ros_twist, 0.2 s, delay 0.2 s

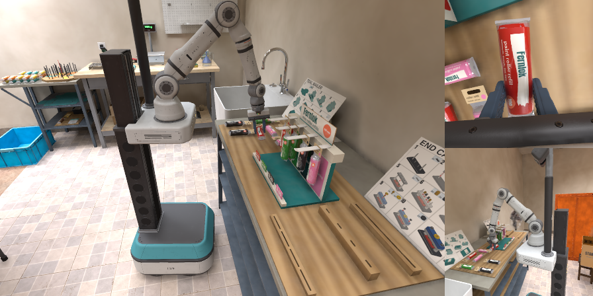R 523 56 902, 13 -8 -99, -99 1 -13, 36. Base. Camera 316 -1125 1491, 0 86 -51, 100 -1 -1

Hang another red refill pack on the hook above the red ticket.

twist: {linear: {x: 0.001, y: -0.044, z: 0.036}, angular: {x: 0.49, y: -0.40, z: -0.33}}
gripper: {position: 0.032}
cmd_vel: {linear: {x: 0.000, y: 0.000}, angular: {z: 0.00}}
